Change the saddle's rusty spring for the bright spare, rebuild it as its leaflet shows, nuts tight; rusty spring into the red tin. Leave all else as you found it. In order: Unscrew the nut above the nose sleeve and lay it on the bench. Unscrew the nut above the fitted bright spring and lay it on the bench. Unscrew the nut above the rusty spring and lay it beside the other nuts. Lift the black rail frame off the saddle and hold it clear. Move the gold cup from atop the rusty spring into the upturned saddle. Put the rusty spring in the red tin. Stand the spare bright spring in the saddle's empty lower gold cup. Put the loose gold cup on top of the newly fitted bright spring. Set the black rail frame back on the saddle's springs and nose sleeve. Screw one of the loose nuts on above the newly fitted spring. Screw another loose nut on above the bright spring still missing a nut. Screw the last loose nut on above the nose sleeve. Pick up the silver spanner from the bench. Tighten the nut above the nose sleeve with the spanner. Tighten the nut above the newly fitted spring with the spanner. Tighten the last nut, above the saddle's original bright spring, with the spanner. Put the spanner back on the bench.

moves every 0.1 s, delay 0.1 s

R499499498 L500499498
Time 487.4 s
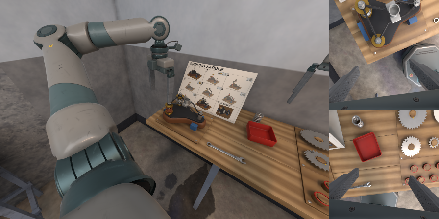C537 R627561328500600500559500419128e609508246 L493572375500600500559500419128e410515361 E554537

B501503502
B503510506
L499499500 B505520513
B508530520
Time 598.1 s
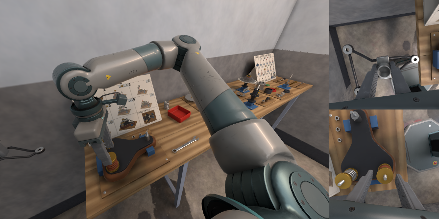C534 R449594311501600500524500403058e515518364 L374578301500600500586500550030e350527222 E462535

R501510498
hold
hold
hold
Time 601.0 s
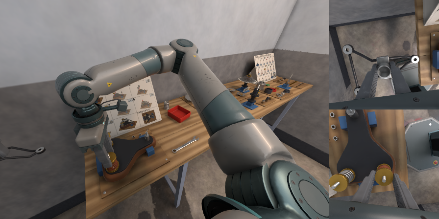C535 R450596311500600500524499403044e515520365 L374578301500600500586500550030e350527222 E462535

R501485500
R501476500
R502472501
R506473510
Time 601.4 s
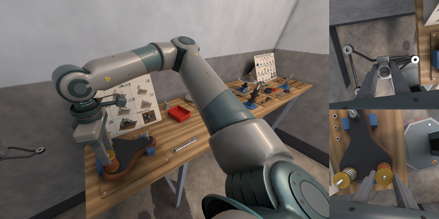C535 R450590311500600500524500403044e516517364 L374578301500600500586500550030e350527222 E462535

R510479521
R516494537
R519510546e539518515
R519530546e536527516
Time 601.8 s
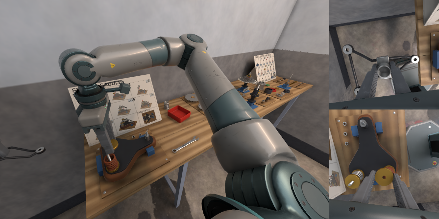C534 R453586321500600499524499403044e525519367 L374578301500600500586500550030e350527222 E462535

R517544540
R512551526
R508550515
R504538506
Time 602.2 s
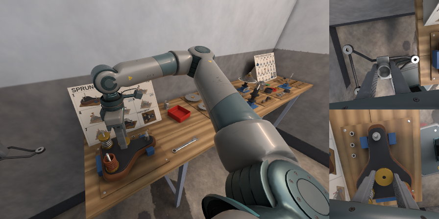C535 R458601332500600499524499403044e533529371 L374578301500600500586500550030e349527222 E462535

R502525502
R501512500
hold
hold
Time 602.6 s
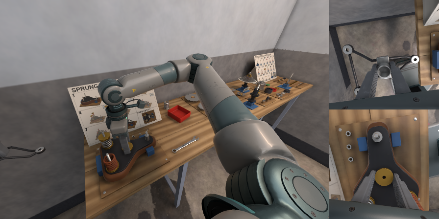C535 R458608332500600500524500403044e533533372 L374578301500600500586500550030e350527222 E462535

hold
R500499499500500500513
hold
hold
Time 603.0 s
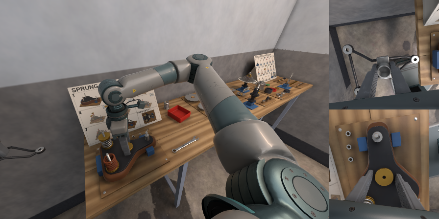C535 R458608332500600500524499403057e533533372 L374578301500600500586500550030e350527222 E462535

R501499499
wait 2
R501493499
R501484499
R499469495e498480495
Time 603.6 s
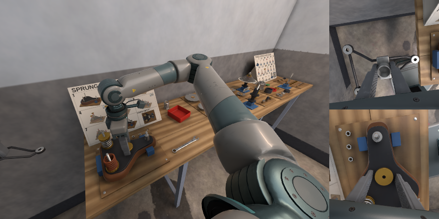C535 R458606332500600499524499403057e533532372 L374578301500600500586500550030e350527222 E462535

R497456489
R492449477
R488450467 L501498499
R485462458
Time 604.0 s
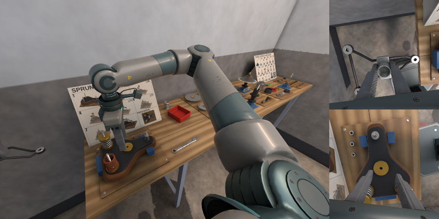C535 R456592327500600500524500403057e529523369 L374578301500600500586500550030e349527222 E462535

R483477455
R486499460500500500500
R489517468e470501493
R494530480
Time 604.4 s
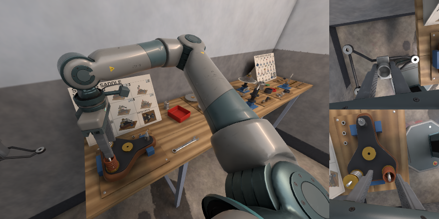C534 R450590313500600500524500403057e518517365 L374578301500600500586500550030e350527222 E462535

R498534490
R500530496
R501524499
R501514499
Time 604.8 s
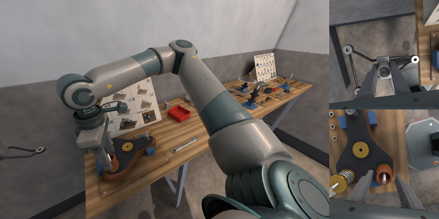C535 R450600311500600500524500403057e514522365 L374578301500600500586500550030e350527222 E462535

hold
hold
hold
R502499500500500500460
R501499500500500500460
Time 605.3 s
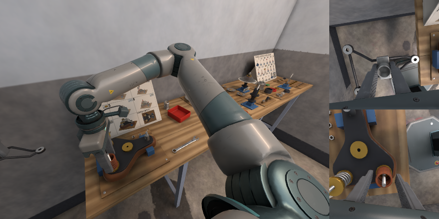C534 R450601311500600500524500403048e514523365 L374578301500600500586500550030e350527222 E462535

R501499500500500500460
R501499499500500500490
R501499499500500500490
R501499499500500501490
hold
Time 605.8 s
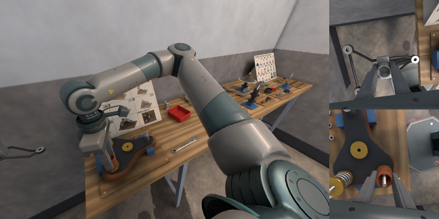C535 R450601311500600500524500403038e514523365 L374578301500600500586500550030e350527222 E462535

hold
R501499500500500500500
hold
hold
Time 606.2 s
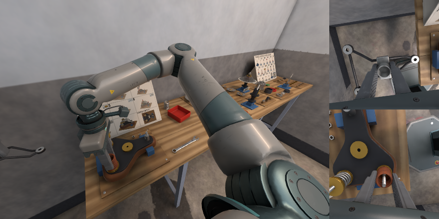C535 R450601311500600500524500403038e514524366 L374578301500600500586500550030e350527222 E462535

hold
hold
R502492499
R502484499
R501468499
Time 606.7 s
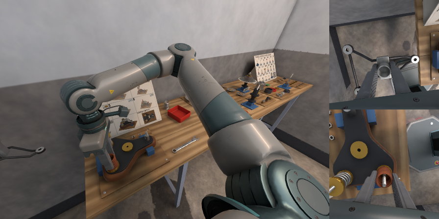C535 R450600311500600500524500403038e514523365 L374578301500600500586500550030e350527222 E462535

R501456499
R501448499e508471491
R502447501
R508456508
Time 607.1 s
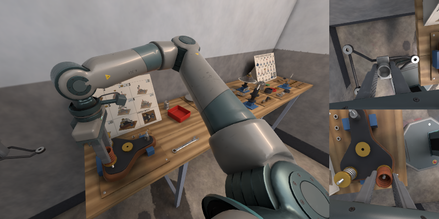C535 R450584311500600500524500403038e517514363 L374578301500600500586500550030e350527222 E462535

R515467519
R527481534
R536491546
R542500553e560518515
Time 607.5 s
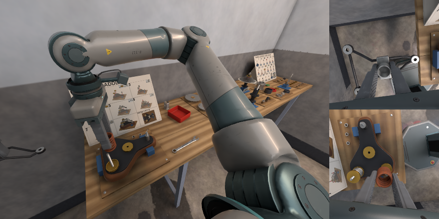C534 R455576318500600500525500403038e529513365 L374578301500600500586500550030e350527222 E462535

R544506555
R544510555
R544512555
R544513555
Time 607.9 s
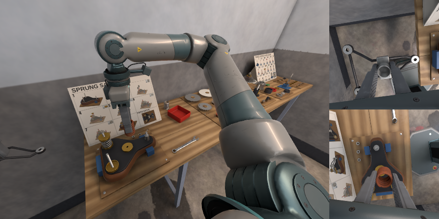C535 R470578339499600499525499403038e550521369 L374578301500600500586500550030e349527222 E462535

R544514555e554526501
R543515555e552524498
R543516555e547524496
R543516554e545523494
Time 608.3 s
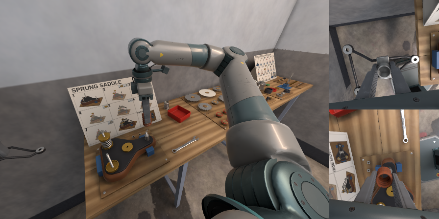C535 R483583355499600499525499403038e568530368 L374578301500600500586500550030e349527222 E462535

R543517554
R542518554
R542518554
R542518554
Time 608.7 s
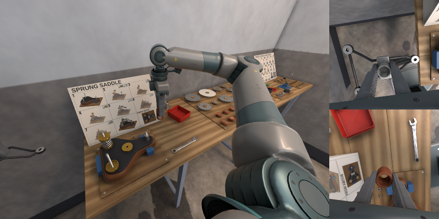C535 R498590375499600499525499403038e582537366 L374578301500600500586500550030e349527222 E462535

R542518554
R541518554e522513492
R541519554e518511493
R539518551e514508494
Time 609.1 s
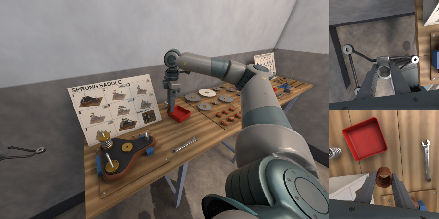C535 R511596391500600498525499403038e591543363 L374578301500600500586500550030e349527222 E462535

R536517547
R528513537
R520508526
R510504514
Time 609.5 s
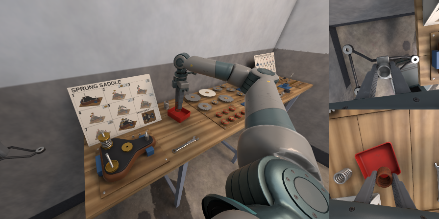C535 R523602407500600499524499403038e594545361 L374578301500600500586500550030e349527222 E462535

hold
hold
hold
hold
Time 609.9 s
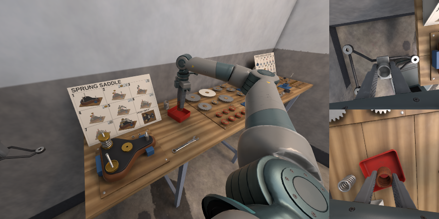C535 R524603409500600499524500403038e594545361 L374578301500600500586500550030e349527222 E462535

hold
hold
R498497498
hold
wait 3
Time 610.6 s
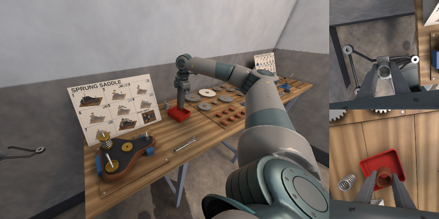C535 R524602409500600499524500403038e594545361 L374578301500600500586500550030e349527222 E462535

R497501498
R495506498
R495515498
R497523499
R499526499
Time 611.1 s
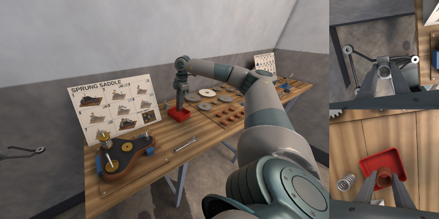C535 R522608409500600499524499403038e593547362 L374578301500600500586500550030e349527222 E462535

R500525499
R500518499
R500512499
R500506498
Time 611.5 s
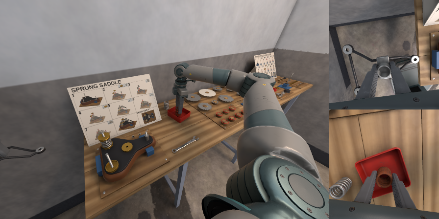C535 R522614409500600499524500403038e593549362 L374578301500600500586500550030e349527222 E462535

hold
hold
R500498499
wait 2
R500498499500500500520
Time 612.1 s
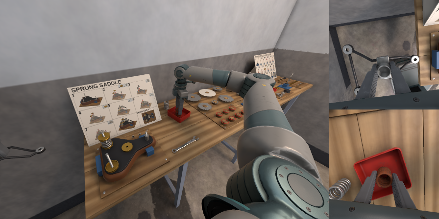C535 R522615409500600499524500403038e593549362 L374578301500600500586500550030e349527222 E462535

hold
hold
hold
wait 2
R500493498
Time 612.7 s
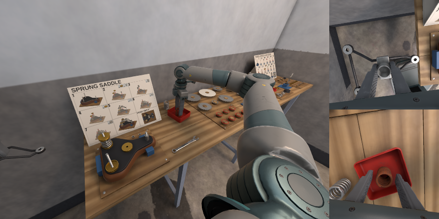C535 R522615409500600499524499403058e593549362 L374578301500600500586500550030e349527222 E462535

R500485498
R499474499501496500500
R497467502501490500500
R490467511500477500500e483486507
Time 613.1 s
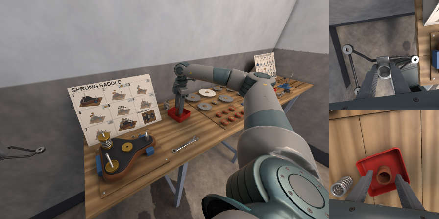C535 R522607410500600500530500405058e593548362 L374578301500600500586500550030e349527222 E462535

R482472521500465500500
R472482533500453499500
R465491541501445499500
R462499544501443500500
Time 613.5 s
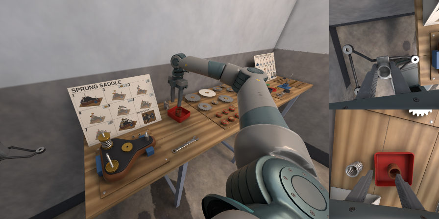C535 R514602419500600499569500427058e581544367 L374578301500600500586500550030e349527222 E462535

R464503542501445500500
R471505534501456500500
R480504524502468500500
R489502513502482500500
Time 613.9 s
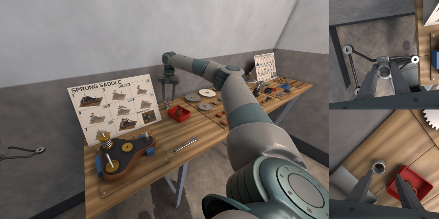C535 R504603431500600499596500474058e565544372 L374578301500600500586500550030e349527221 E462535

hold
R499499501501497500500
hold
hold
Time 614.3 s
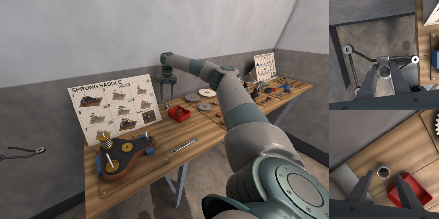C535 R503604433500600500598500481058e563544372 L374578301500600500586500550030e349527222 E462535

hold
R499505499
R498513499
R498524499e495509502
R499531499e499511500 L500498499
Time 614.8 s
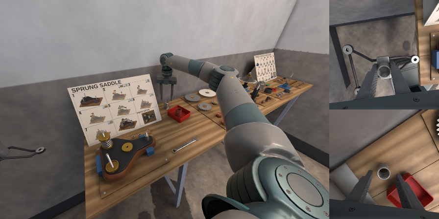C535 R502607433500600500598500481058e563546372 L374578301500600500586500550030e349527222 E462535

R500529498
R501522499
R501512499
hold
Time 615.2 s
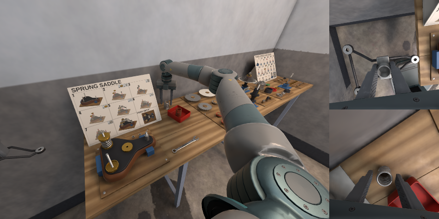C535 R502616433500600500598500481058e563549372 L374578301500600500586500550030e349527222 E462535

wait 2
R500498498
hold
R500498498500500500460
R500498499500500500460
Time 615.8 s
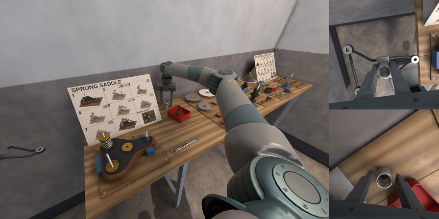C535 R502617433500600500598500481058e563549372 L374578301500600500586500550030e349527222 E462535

R500499499500500500460
R500499499500500500490
R500499498500500500490
R500498498500500500490
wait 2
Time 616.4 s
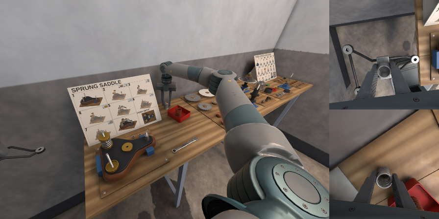C535 R502617433500600500598500481039e563549372 L374578301500600500586500550030e349527222 E462535

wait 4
R501498499
hold
hold
R501492499
R503483497
R507469490
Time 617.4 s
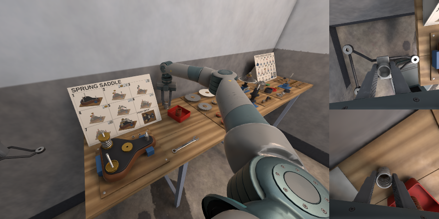C535 R503614433500600500598500481039e563548372 L374578301500600500586500550030e349527221 E462535

R513458480
R517453466
R519454455
R516459445
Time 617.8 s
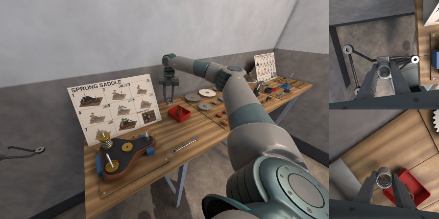C535 R508600422500600501598500481039e573543369 L374578301500600500586500550030e349527222 E462535

R512465438
R505470434499500500500
R499474431e522492490
R493477431e514492493
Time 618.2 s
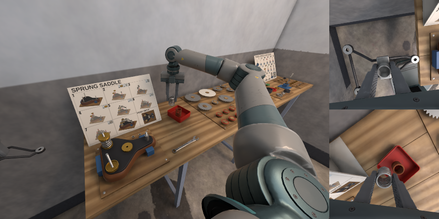C535 R510591404500600502598501481039e585541365 L374578301500600500586500550030e349527222 E462535

R488480430e506491496
R482482431e498489499
R478484432
R473485433
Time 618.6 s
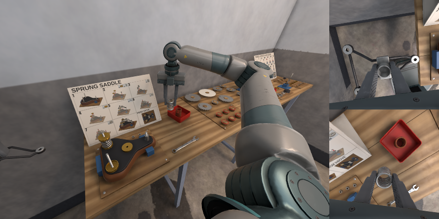C535 R505585382500600501598501481039e586537364 L374578301500600500586500550030e349527222 E462535

R470486433
R467487435
R464488436e462480509
R462488438e456476508
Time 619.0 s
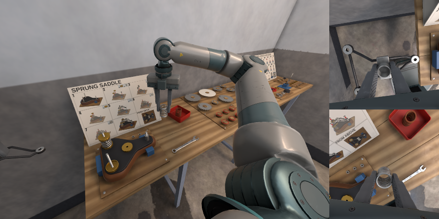C535 R493581359500600501598500481039e577532366 L374578301500600500586500550030e349527222 E462535

R459488439e450474507
R458489441e445475506
R456489442e441475504
R454489443e436473500
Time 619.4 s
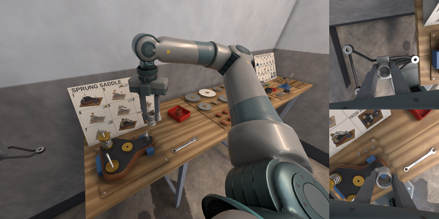C535 R481578343500600501598500481039e561523368 L374578302500600500586500550030e349527222 E462535

R453489444
R451489445
R451489448
R451491450e432480486
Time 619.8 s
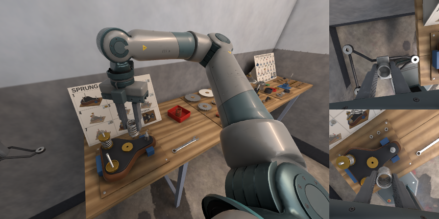C535 R465574325500600501598500481039e538515366 L374578301500600500586500550030e350527222 E462535

R453493455e437482483
R461501463e449489486
R472511474
R485527485
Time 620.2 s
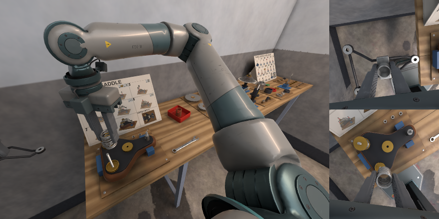C534 R451574312501600501598500481039e520510362 L374578302500600500586500550030e350527222 E462535

R494541494
R500549498
R501550499e491528509
R501541499
